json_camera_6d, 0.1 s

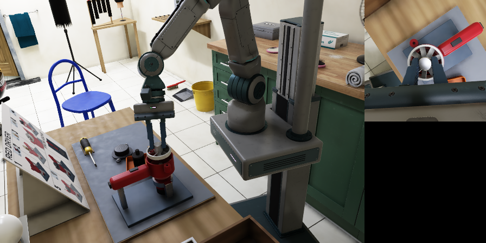R -70 65 853, 9 99 8, -100 9 3, 23. Base. Camera 647, -9 -87 -48
{"arm": {"position": [-0.070, 0.065, 0.853], "rotation": [-0.023, 0.086, -0.996, -0.996, 0.086, 0.030], "gripper": 0.023}, "base": [0.000, 0.000, 0.000]}

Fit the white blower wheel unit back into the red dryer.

{"arm": {"position": [-0.069, 0.072, 0.856], "rotation": [-0.020, 0.087, -0.996, -0.996, 0.085, 0.028], "gripper": 0.000}, "base": [0.000, 0.000, 0.000]}
